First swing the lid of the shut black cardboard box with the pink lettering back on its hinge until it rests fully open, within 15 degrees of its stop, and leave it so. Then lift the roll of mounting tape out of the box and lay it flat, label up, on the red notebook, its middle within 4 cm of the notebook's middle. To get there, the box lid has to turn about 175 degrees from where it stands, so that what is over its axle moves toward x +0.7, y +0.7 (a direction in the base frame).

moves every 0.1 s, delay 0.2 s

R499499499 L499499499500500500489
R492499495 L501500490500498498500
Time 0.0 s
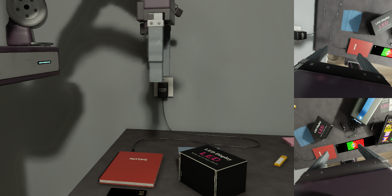C510 R508514388500600500482500402110e450422374 L507516485500600500482500402110e456413468

R481499489 L505501476501494496479
R470499483 L508501462502490494500
R464499478 L510501453502488493485
R461499477 L511501450501487492500
R462499477 L512502449501487491485
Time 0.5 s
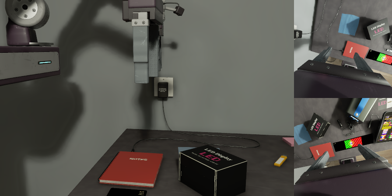C510 R497514382500600500482500402110e443415371 L510517471507600503495503400069e455411461

R462499478 L512502450501487491500
R461499478 L512502450501487491486
R461499478 L512502450500487492500
R461500477 L512502450500487492485
R462500477 L512502450501487491500
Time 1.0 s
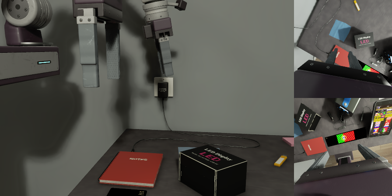C510 R478514371501600500482500402110e428405365 L517518445520597509519505402041e455411448

R461499478 L512502450501487491485
R464499480 L512502450501487491500
R468499482 L512502451501487491489
R478499488 L511502455501488492500
R490499495 L509501461500489493500
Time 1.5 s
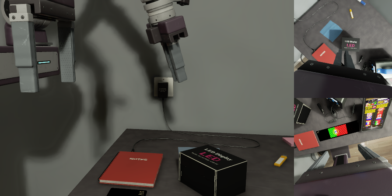C510 R459514360501600500482501402110e414401362 L523520419532593518542503410000e458418431

L506501474500492495500
L503500489
hold
R499499501 L499499501
L499499501
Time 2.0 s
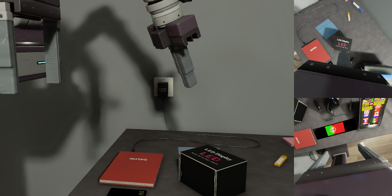C510 R457514358500600500482500402110e412401362 L526521407536591523553501415000e459424423

hold
hold
L499499501
R499499501
hold
L499498501
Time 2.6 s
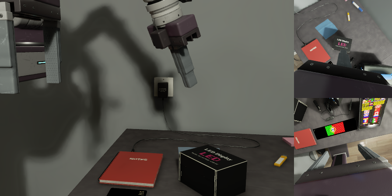C510 R456514358500600500482500402110e412401362 L526521407536591523553501415000e459423423

hold
R499499500 L499499501
L499500501
R499503501e500503500 L499503501e500503500
R499509501e500509500 L499509501e500509500
R499515501e499516500 L499515500e500515501
R499520500e500520500 L500520500e500520500
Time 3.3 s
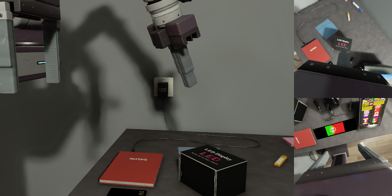C510 R456515358500600500482500402110e412402362 L526521408536591523553501415000e459425423

R499524500e503522500 L500524500e501523500
R499526500e504522500 L499526501e501523499
R499523501e502522500 L499523501e500522500
R499521501e500521500 L499521501e500521500
R499520501e500521500 L499520501e500521500
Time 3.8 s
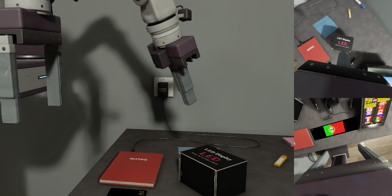C510 R456528358500600500482500402110e414413362 L526534408536591523553501415000e459437423

R499519501e499521500 L499519500e499520501
R499519500e499521500 L499519500e499520501
R499520500e500521500 L499520500e500520500
R499520501e500521500 L499519501e500520501
R500519501e499521500 L499519501e499520501
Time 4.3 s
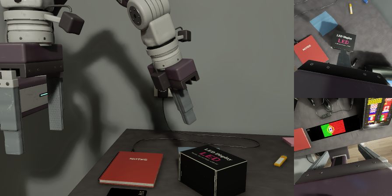C510 R456538358500600500482500402110e414424362 L526545407536591523553501415000e459448423

R500520501e499521500 L499520501e500521501
R499521500e500521500 L499521500e500521500
R499520500e500521500 L500520500e500521500
R499520500e499521500 L500520500e500521501
R499519501e498521500 L499519501e499520501
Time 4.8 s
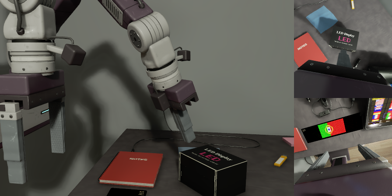C510 R456550358500600500482500402110e414435362 L526556407536591523553501415000e459459423

R499516501e496521500 L499516501e498519502
R499510501e495516500 L499510501e498514502
hold
L499500500
hold
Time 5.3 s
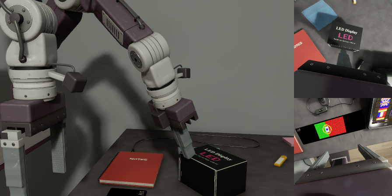C510 R456558358500600500482500402110e412444362 L526564408536591523552501415000e459467423

R499501500
hold
hold
L499512501499500500500
L499525502
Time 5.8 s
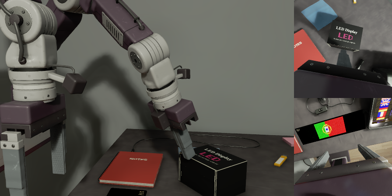C510 R456558358500600500482500402110e412444362 L526564407536591523553501415000e459467423

L502534504
L505534505
L508525506
L508513506
L505499504
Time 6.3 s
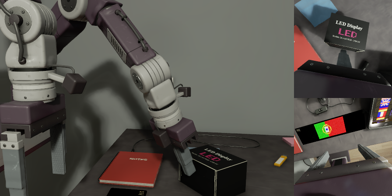C510 R456558358500600500482500402110e412444362 L528578409535591522553500415000e465474421

L501489502
L500483500
L499482500
L499481500500500499500
L500481501
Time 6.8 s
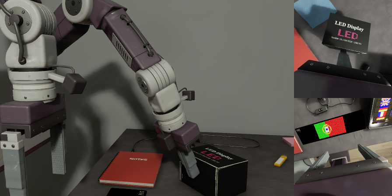C510 R456558358500600500482500402110e412444362 L530575410536591522553500415000e464472423

L502479502501500499500
L504478504
L507477506501499499500
L511475508501499498500
L515475510
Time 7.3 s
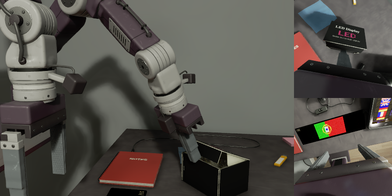C510 R456558358500600500482500402110e412444362 L531565411537590523553500415000e461468425

L519476513
L524479516501500499500
L527483518
L531489520501500498500
L533496522
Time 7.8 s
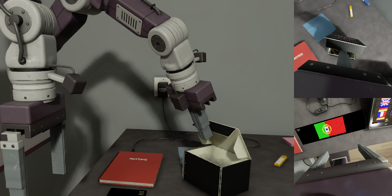C510 R456558358500600500482500402110e412444362 L541553417538589524553500415000e464468429

L534503523501500498500
L533509522
L528516518501500498500
L523521515
L517524511501501498500
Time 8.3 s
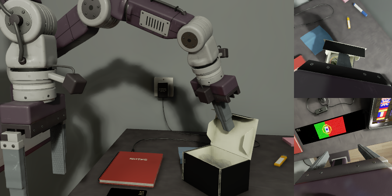C510 R456558358500600500482500402110e412444362 L558554428540588525553500415000e474479433

L513524509
L508520505500500498500
L503513502500500498500
L495499497
L487487492500500500510
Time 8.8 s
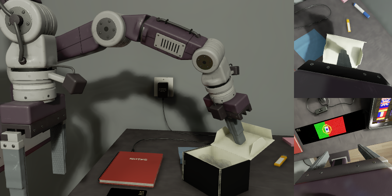C510 R456558358500600500482500402110e412444362 L566566433542587526553500415000e479488434

L477485486498500503509
L470490482496500507519
L466497479493500511500
L464502478492500513522
L466504479492500513500
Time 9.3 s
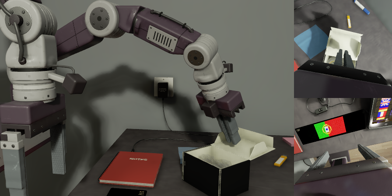C510 R456558358500600500482500402110e412444362 L556561427537590522553500415016e474479433

L471504483493500511500
L482502490496500507500
hold
hold
hold
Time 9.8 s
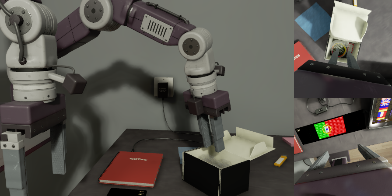C510 R456558358500600500482500402110e412444362 L543563419521597513553500415030e473477432

L495514502497499504492
L492528504494499509484
L491535505492499511500
L492533505493499510500
L494528503496499506500
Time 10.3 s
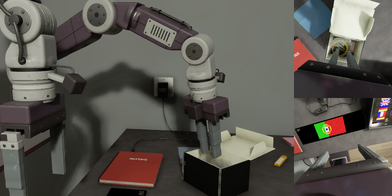C510 R456558358500600500482500402110e412444362 L541571419513599508553500416014e477483434

L497521501
L500512497499500501500
L503507494
L506507490500500500500
R502500500 L508506487
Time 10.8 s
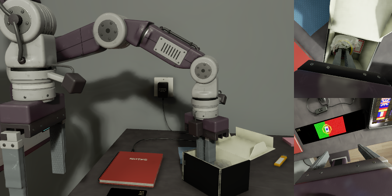C510 R456558358500600500482500402110e412444362 L540580420504600502554500416014e481490435

L506500490
L502494495500500500540
L495493498500500499540
L488494499500500499540
L489497500500500499540
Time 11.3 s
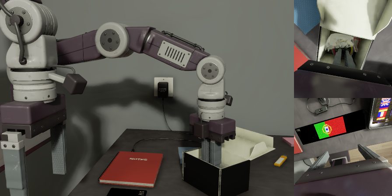C510 R457558358500600500482500402110e412444362 L542580416504600503554500416025e481492433

L495498500500500500533
hold
hold
hold
hold
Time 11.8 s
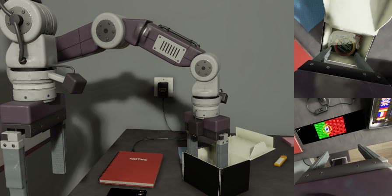C510 R456558358500600500482500402110e412444362 L539579416504600503554500416087e479489433

L499504499
L499511499
L500516499
L500516500
L499510500
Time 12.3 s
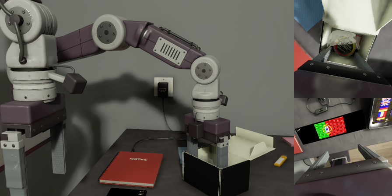C510 R456558358500600500482500402110e412444362 L539582415504600503554500416087e480491433

hold
hold
L499499501500500499482
hold
hold
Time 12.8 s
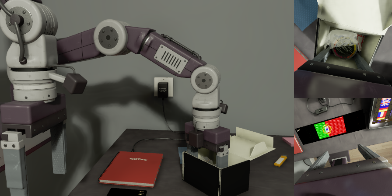C510 R456558358500600500482500402110e412444362 L539586415504600503554500416087e480492433

hold
L500497500
L500489500
L500479500
L500468501
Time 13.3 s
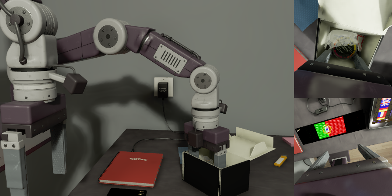C510 R456558358500600500482500402110e412444362 L539585415505600503554500416075e480491433

L500461501
L499456501
L498455500500500501500
L492461496498500503500
L485470491497500506500
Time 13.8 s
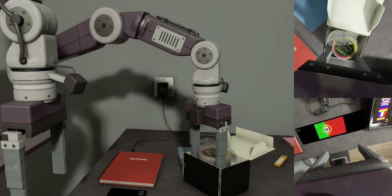C510 R456558358500600500482500402110e412444362 L539567416505600503554499416075e477483434

L477481486495500508500
L475489484494500509500
L482495489496500506500
hold
hold
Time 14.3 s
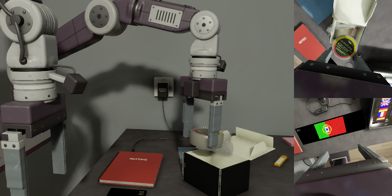C510 R456558358500600500482500402110e412444362 L530555410494600495554500416075e475479434

hold
hold
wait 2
L486502510501498499500
L471505520502496498500
L459506528502495497500
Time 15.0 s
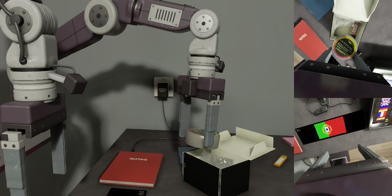C510 R456558358500600500482500402110e412444362 L529555410493600495555500416075e473476435

L455507532503495497500
L453509533503495497500
L453511533504494497500
L455517531504494498500
L458524529503495499500
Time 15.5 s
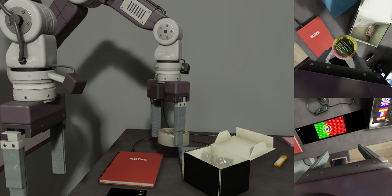C510 R456558358500600500482500402110e412444362 L509559425500600498562498422075e455456443

L462530526502496499500
L467533523502497499500
L475533517502498499500
L483530510
L491523505
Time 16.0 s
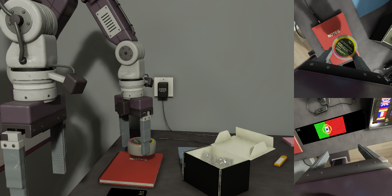C510 R456558358500600500482500402110e412444362 L490574438504600502568499427075e453454445

L496515502
L499507501
hold
hold
hold
